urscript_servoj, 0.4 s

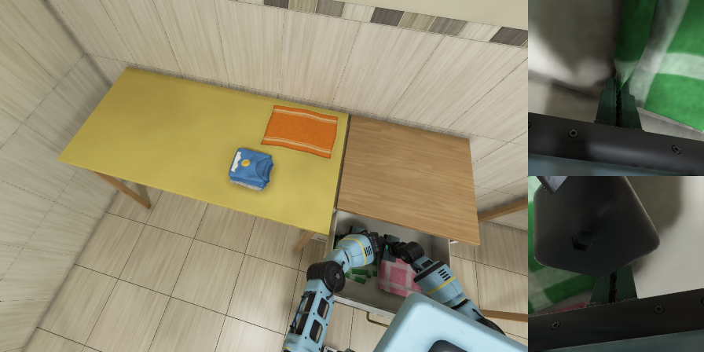R joints 94 20 -80 63 -108 55 -50, 638 -87 603, 20 33 -92, 98 -3 20, 4. L joints 110 -6 -119 43 79 -69 -31, 633 64 603, 19 30 -93, -98 3 -19, 3. Torso joints 301. Base. Camera 311 373 1787, 41 12 -90, 28 -96 -1
servoj([1.6339, 0.3539, -1.3927, 1.1049, -1.8843, 0.9577, -0.8690]) # right
rq_move(246) # right
servoj([1.9143, -0.1064, -2.0761, 0.7474, 1.3869, -1.2063, -0.5486]) # left
rq_move(248) # left
set_torso([0.301])
set_base([0.000, 0.000, 0.0000])

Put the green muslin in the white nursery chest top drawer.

servoj([1.6385, 0.3590, -1.4159, 1.1374, -1.9796, 0.9164, -0.7933]) # right
rq_move(185) # right
servoj([1.9151, -0.1049, -2.0758, 0.7502, 1.3881, -1.2099, -0.5478]) # left
rq_move(252) # left
